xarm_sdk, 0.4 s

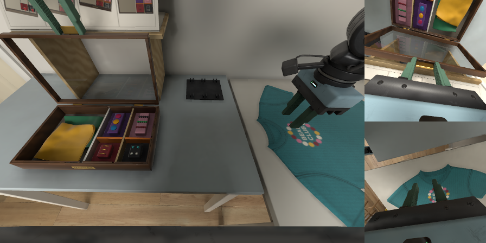R 456 -296 114, 0 1 -100, 100 -1 0, 36. L 594 269 279, 14 0 -99, 1 100 0, 44. Base. Head 0 52. Camera 224 0 389, 62 0 -78, 0 -100 0
right.set_servo_cartesian([456.4, -295.5, 114.1, 179.7, -0.4, 89.3])
right.set_gripper_position(275)
left.set_servo_cartesian([593.6, 268.9, 279.3, 180.0, 8.0, 179.4])
left.set_gripper_position(340)
base.move(0.0, 0.0, 0.0)
head.move(0.0, 51.5)

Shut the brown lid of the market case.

right.set_servo_cartesian([456.2, -295.4, 114.3, 179.7, -0.4, 89.3])
left.set_servo_cartesian([517.6, 270.3, 272.2, 180.1, 4.6, 179.4])
left.set_gripper_position(232)
base.move(-0.1, 0.1, 0.0)
